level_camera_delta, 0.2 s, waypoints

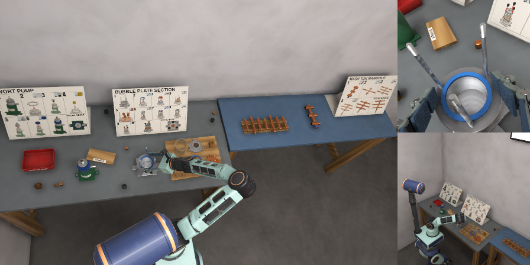R -10 1519 635, -72 64 27, 34 -1 94, 87. Base. Camera 1598, 16 86 48, 98 -18 0

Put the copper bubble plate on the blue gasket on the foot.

R500470500499500499500 B500500500
